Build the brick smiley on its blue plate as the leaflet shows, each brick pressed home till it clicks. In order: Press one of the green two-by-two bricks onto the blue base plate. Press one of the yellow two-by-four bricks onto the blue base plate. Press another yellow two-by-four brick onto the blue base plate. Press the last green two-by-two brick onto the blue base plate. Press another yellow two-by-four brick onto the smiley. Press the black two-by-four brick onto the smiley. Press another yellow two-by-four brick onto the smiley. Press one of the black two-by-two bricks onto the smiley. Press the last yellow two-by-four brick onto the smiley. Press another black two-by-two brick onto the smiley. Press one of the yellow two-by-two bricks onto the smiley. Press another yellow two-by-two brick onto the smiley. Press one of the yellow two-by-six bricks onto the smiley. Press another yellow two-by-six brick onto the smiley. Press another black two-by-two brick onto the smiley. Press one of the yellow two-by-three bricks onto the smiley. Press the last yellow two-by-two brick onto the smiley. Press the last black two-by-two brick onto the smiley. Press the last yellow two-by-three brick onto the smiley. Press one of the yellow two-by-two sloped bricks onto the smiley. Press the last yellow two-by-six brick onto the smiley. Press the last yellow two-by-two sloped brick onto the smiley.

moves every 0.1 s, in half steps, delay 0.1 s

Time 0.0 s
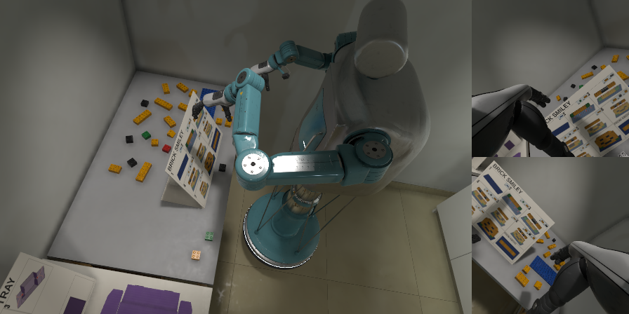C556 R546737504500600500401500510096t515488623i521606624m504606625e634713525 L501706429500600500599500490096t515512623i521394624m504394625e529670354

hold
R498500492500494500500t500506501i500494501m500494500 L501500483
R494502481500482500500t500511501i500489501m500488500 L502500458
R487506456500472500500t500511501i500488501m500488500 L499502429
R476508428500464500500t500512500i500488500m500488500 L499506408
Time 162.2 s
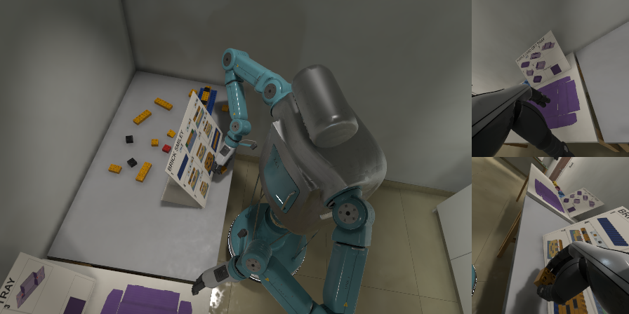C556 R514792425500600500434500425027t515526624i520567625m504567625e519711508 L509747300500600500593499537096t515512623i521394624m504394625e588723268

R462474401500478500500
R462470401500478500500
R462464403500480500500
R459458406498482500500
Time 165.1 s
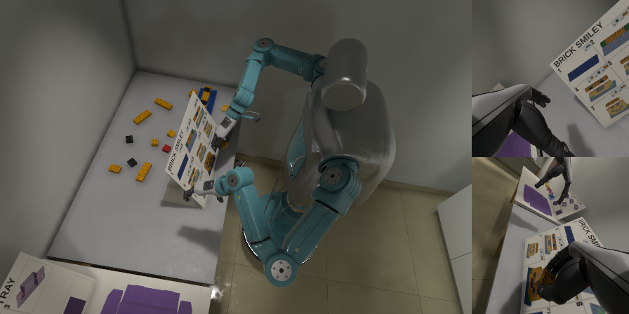C556 R515763444500600500428500431027t515526624i520567625m504567625e552709528 L498747372501600500600499490096t515512623i521394624m504394625e555723306

B491495477
B497498491
hold
hold
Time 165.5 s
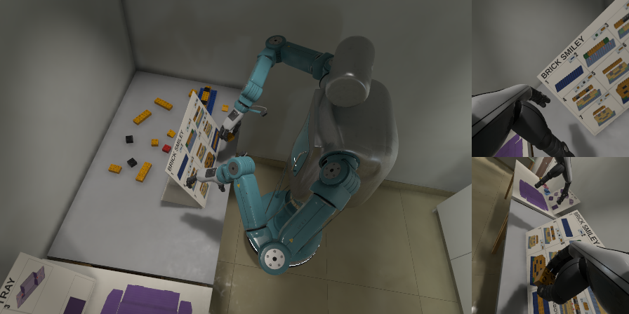C556 R520763452500600500424500435027t515526624i520567625m504567625e566709535 L499747381501600500599499485096t515512623i521394624m504394625e551723313

hold
hold
R503484520500508500500t500515496
R502470542500518500500
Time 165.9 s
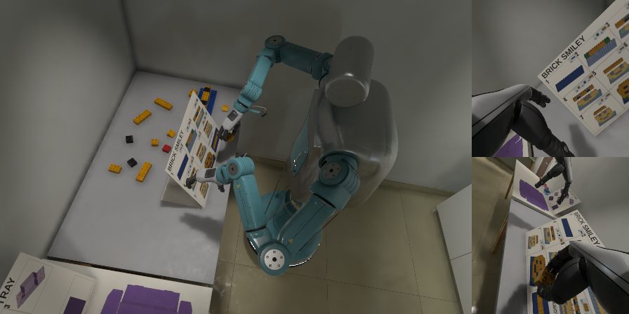C556 R520763452500600500424500435027t515526624i520567625m504567625e565709535 L499747380501600500599499485096t515512623i521394624m504394625e551723313

R493468568500524500500
R482474587500524500500
R469486596500524500500
R460498597500522500500
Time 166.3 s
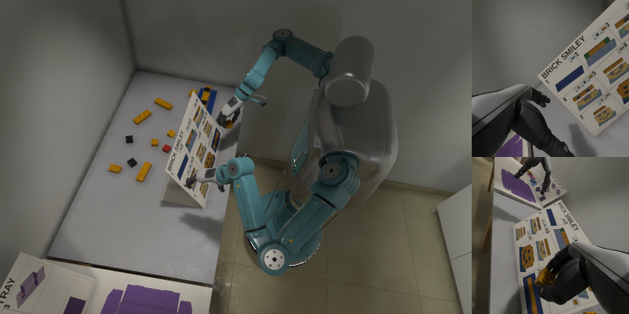C556 R517757467500600500414500449027t514526624i520567625m504567625e573705543 L499747380501600500599499485096t515512623i521394624m504394625e551723313

R455508595500520500500
R451514594501520502500e528488518
R450520592501520502500
R449524590500518500500
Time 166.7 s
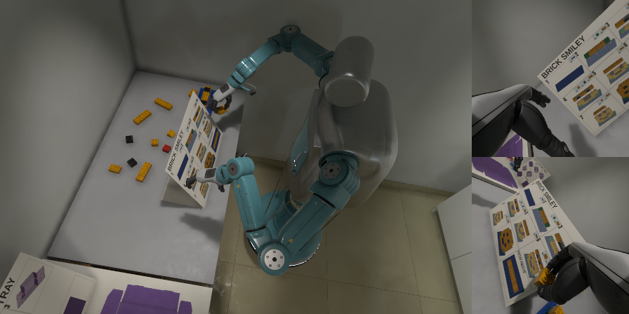C556 R507758487500600500407500462027t514526624i520567625m504567625e581703548 L499747380501600500599499485096t515512623i521394624m504394625e551723313

R449528590502518499500
R451528590501518502500
R453530589501518502500
R456534592501518502500
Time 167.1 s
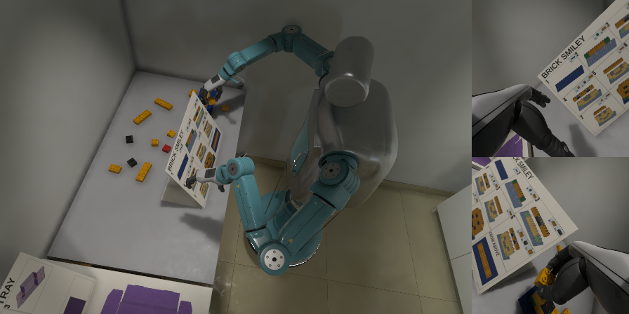C556 R497764506500600500403500475027t514526624i520567625m504567625e582703549 L499747380501600500599499485096t515512623i521394624m504394625e551723313

R458534591500518500500
R463536594502518499500
R470536596503518501500
R477534597501520502500e491508493
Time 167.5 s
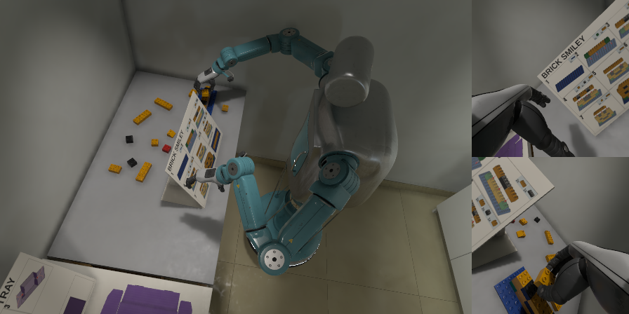C556 R489772526500600500401500488027t514526624i520567625m504567625e581706547 L499747380501600500599499485096t515512623i521394624m504394625e551723313

R489534600501520502500e494506496
R499532598501520502500
R516530592500520500500
R527526582502518499500
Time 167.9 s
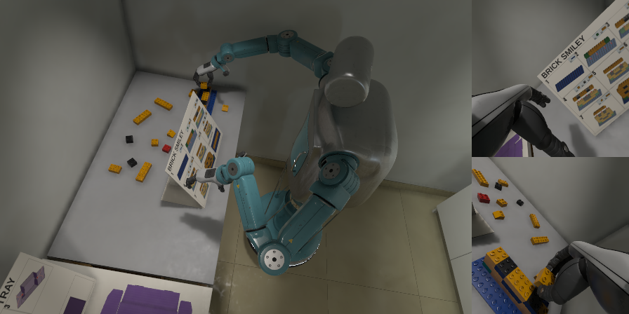C556 R487779547500600500400500502027t514526624i520567625m504567625e579708546 L499747380501600500599499485096t515512623i521394624m504394625e551723313

R530528559503514501500t502515497m501493498
R523528534501512502500
R512518515
R504506505
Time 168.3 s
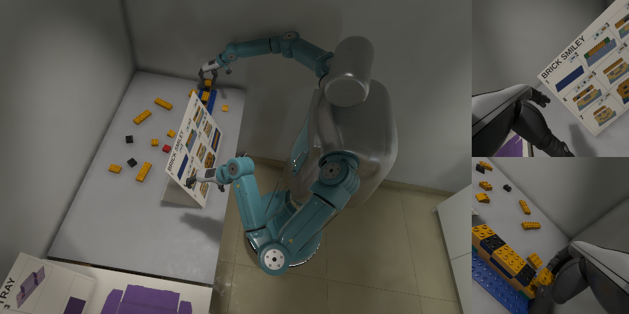C556 R492784558499600500401499512027t515525625i520567625m505567625e583710547 L499747380501600500599499485096t515512623i521394624m504394625e551723313

hold
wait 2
R499500498
R497500497
hold
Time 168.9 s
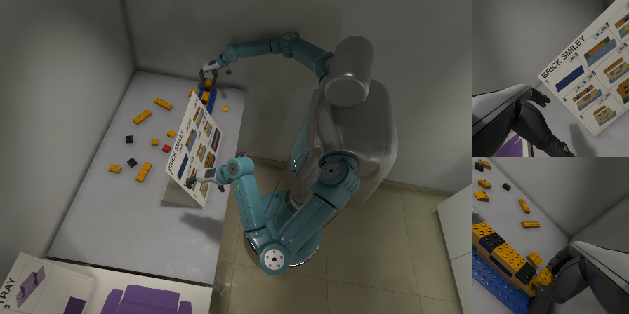C556 R492785558499600500401499512027t515525625i520567625m505567625e583710547 L499747380501600500599499485096t515512623i521394624m504394625e551723313

hold
hold
R500516500
R500530500
R499530498
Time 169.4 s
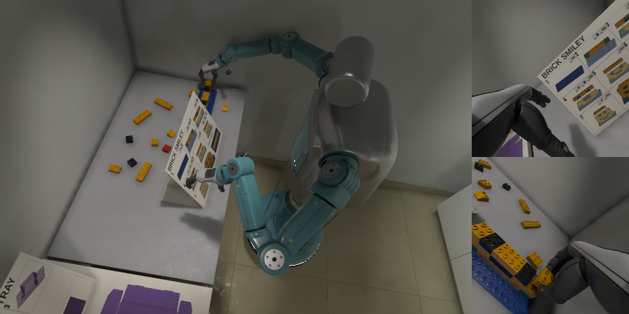C556 R492786558499600500401499512027t515525625i520567625m505567625e583711547 L499747380501600500599499485096t515512623i521394624m504394625e551723313

R499520498502500499500
R499512496
R499506498
hold
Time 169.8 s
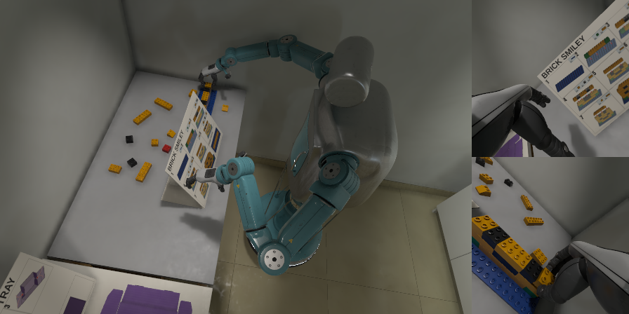C556 R492791557500600501401500512027t515525625i520567625m505567625e581713545 L499747380501600500599499485096t515512623i521394624m504394625e551723313

hold
hold
R500504500t502523493i500486496m500492497
R500508500500498500500t502524492i500485495
R500512500t502526492i500484495m500490496
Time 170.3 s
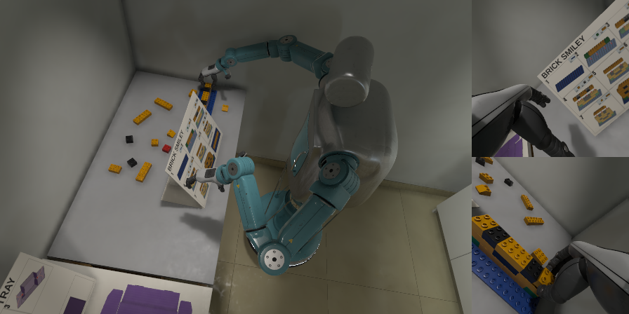C556 R492791557500600501401499512027t515525625i521566625m505567625e581714545 L499747380501600500599499485096t515512623i521394624m504394625e551723313

R502514499t502525492
R504518499m500491497
R504522499499500498500
hold
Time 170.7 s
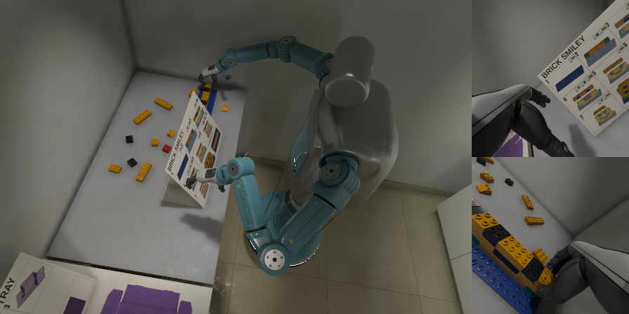C556 R492792557499600501401499512026t516526624i521566625m504566625e581715545 L499747380501600500599500485096t515512623i521394624m504394625e551723313

hold
hold
R502508499t501519495i499488497m500493498
R499502498t500507499i500496499m500498499
R499500498t500499500i500501500m500501500
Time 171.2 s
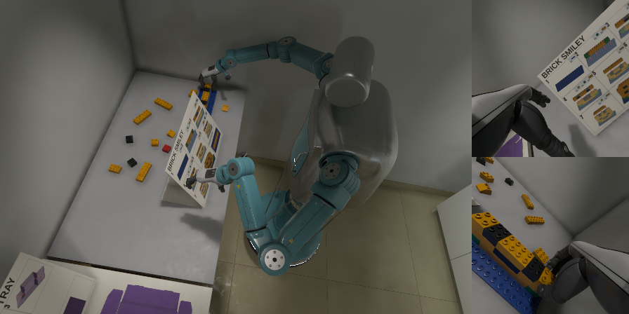C556 R492793557499600501401499512026t516526624i521566625m504566625e580715544 L499747380501600500599499485096t515512623i521394624m504394625e551723313

R500496500t500499500i500501500
R500480500t500499500i500502500m500502500
R500460500499500503500t500498500i500502500m500502500
R500454500t500495500i500505500m500506500e512472517
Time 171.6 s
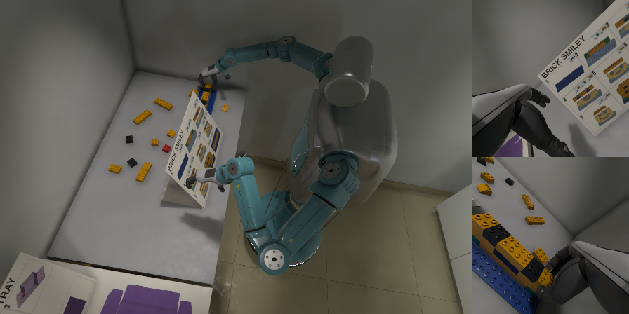C556 R492791557500600501401500512030t515523625i521568625m504568625e581714545 L499747380501600500599499485096t515512623i521394624m504394625e551723313

R501462502t500490500i500511500m500511500
R500478500
hold
hold
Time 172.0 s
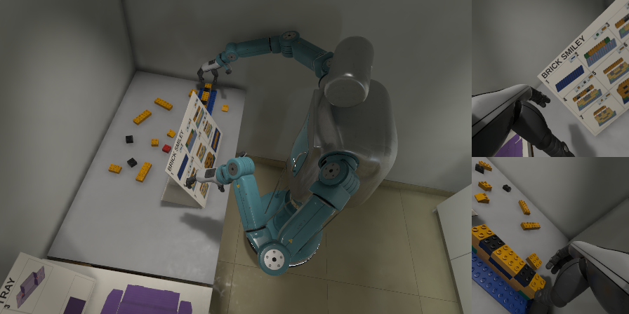C556 R492783557499600500401499512048t515515625i521578625m504578625e583709548 L499747380501600500599499485096t515512623i521394624m504394625e551723313

Ri500501500
hold
B503500504
B509498514
B518495528
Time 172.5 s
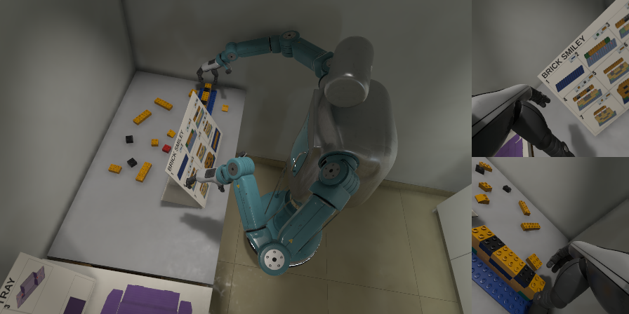C556 R491783557499600500401499511052t515513625i521580625m504580625e582709548 L499747380500600500599500485096t515512623i521394624m504394625e551723313

B528493541
B536492553
B542492562
B546491567
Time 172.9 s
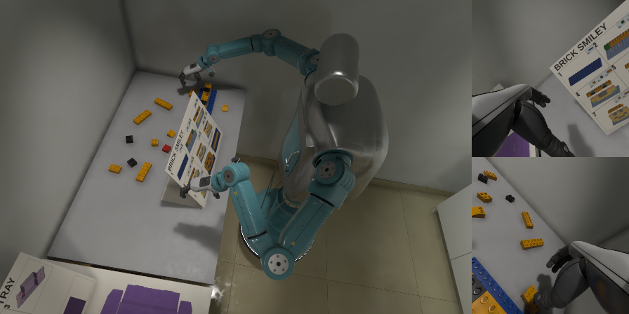C556 R465783544499600500400499499052t515513625i521580625m504580625e556709546 L493747370500600500600500497096t515512623i521394624m504394625e553723309

B548491570
B547491570
B544491566
B540492559
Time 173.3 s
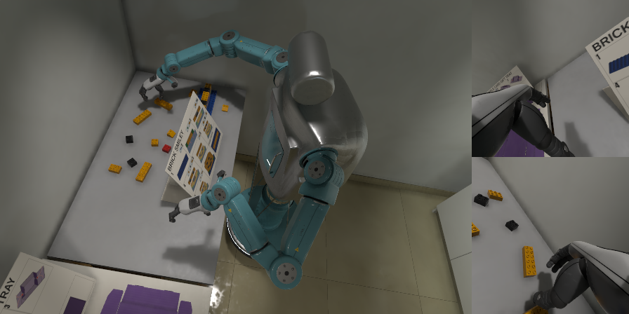C556 R421783514499600500402499478052t515513625i521580625m504580625e511709535 L486747350500600500598499518096t515512623i521394624m504394625e558723303

B534493550
B525494538
B516496525
B507499511
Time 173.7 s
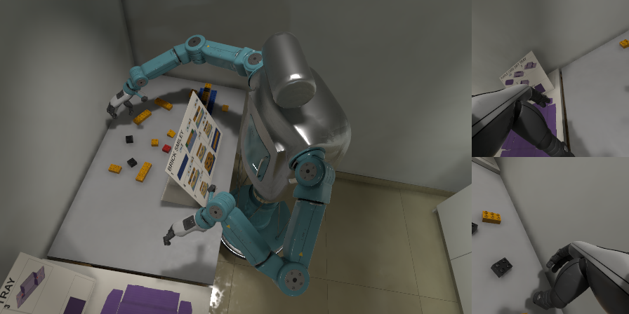C556 R394784486499600500407499463052t515513625i521580625m504580625e479709521 L484748334501600501594499534096t515512623i521394624m504394625e563723300

hold
hold
hold
hold
